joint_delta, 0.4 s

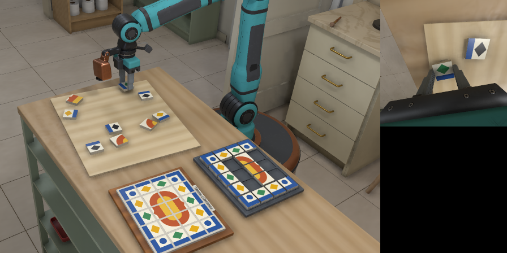R joints 16 -4 110 -1 73 -10, 588 -174 895, 0 0 -100, 10 99 0, 44. Camera 1524 989 1824, -60 -53 -60, -71 70 9

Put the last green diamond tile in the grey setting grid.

R455480485500536418491
